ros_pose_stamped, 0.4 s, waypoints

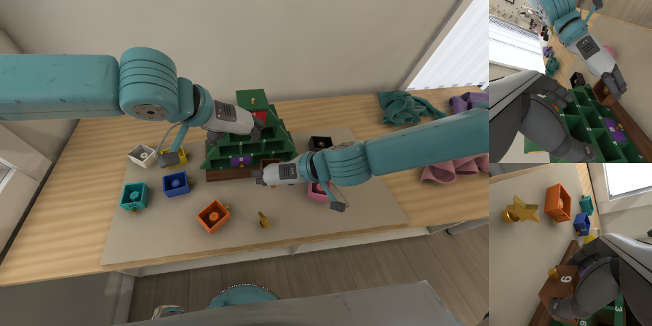R 432 -120 852, 50 -3 -86, 6 100 0, 53, tips 16 12 125, 21 80 125, 4 81 126. L 460 -20 988, 39 0 -92, -6 100 -2, 76, tips 15 -1 124, 21 -92 126, 4 -92 125. Base. Camera 157 -9 1313, 58 -7 -81, -12 -99 0
right_pose: {position: {x: 0.4320, y: -0.1203, z: 0.8519}, orientation: {x: 0.029, y: 0.965, z: -0.010, w: 0.260}}
right_gripper: {position: 0.0534}
right_thumb: {thumb_x: 0.0157, thumb_y: 0.0120, thumb_z: 0.1247}
right_index: {index_x: 0.0213, index_y: 0.0801, index_z: 0.1255}
right_middle: {middle_x: 0.0039, middle_y: 0.0806, middle_z: 0.1256}
left_pose: {position: {x: 0.4602, y: -0.0197, z: 0.9879}, orientation: {x: -0.033, y: 0.979, z: -0.005, w: 0.199}}
left_gripper: {position: 0.0762}
left_thumb: {thumb_x: 0.0152, thumb_y: -0.0011, thumb_z: 0.1244}
left_index: {index_x: 0.0209, index_y: -0.0921, index_z: 0.1255}
left_middle: {middle_x: 0.0039, middle_y: -0.0923, middle_z: 0.1254}
base: {forward: 0.0000, left: 0.0000, turn_left: 0.000}

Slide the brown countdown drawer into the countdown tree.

right_pose: {position: {x: 0.4442, y: -0.1082, z: 0.8377}, orientation: {x: -0.007, y: 0.965, z: 0.001, w: 0.262}}
right_gripper: {position: 0.0385}
right_thumb: {thumb_x: 0.0157, thumb_y: 0.0260, thumb_z: 0.1227}
right_index: {index_x: 0.0210, index_y: 0.0718, index_z: 0.1246}
right_middle: {middle_x: 0.0042, middle_y: 0.0764, middle_z: 0.1248}
left_pose: {position: {x: 0.4644, y: 0.0554, z: 0.9632}, orientation: {x: -0.312, y: 0.932, z: 0.054, w: 0.179}}
left_gripper: {position: 0.0763}
left_thumb: {thumb_x: 0.0152, thumb_y: -0.0018, thumb_z: 0.1244}
left_index: {index_x: 0.0209, index_y: -0.0919, index_z: 0.1255}
left_middle: {middle_x: 0.0038, middle_y: -0.0921, middle_z: 0.1255}
base: {forward: 0.0000, left: -0.0001, turn_left: 0.000}
